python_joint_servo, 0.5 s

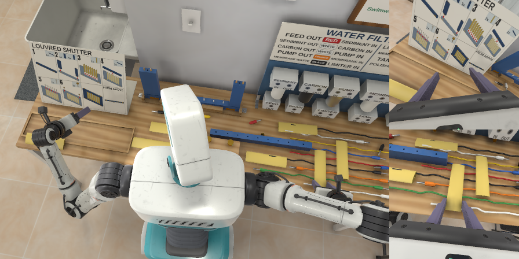R joints 32 133 -105 126 -110 -13 -164, 178 -549 797, 54 -6 -84, -11 -99 0, 49. L joints -11 32 57 126 63 -98 17, 376 498 914, 70 -6 -71, 34 -85 41, 96. Torso joints 306. Base. Camera -210 -33 2106, 42 2 -91, 7 -100 0
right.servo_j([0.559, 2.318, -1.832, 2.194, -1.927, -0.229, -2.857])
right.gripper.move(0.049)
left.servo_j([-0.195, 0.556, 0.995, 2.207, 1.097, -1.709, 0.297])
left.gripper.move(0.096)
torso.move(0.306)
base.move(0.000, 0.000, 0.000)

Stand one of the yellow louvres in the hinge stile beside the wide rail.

right.servo_j([0.412, 2.435, -1.648, 2.287, -1.916, -0.194, -2.690])
right.gripper.move(0.038)
left.servo_j([-0.195, 0.556, 0.996, 2.208, 1.098, -1.710, 0.297])
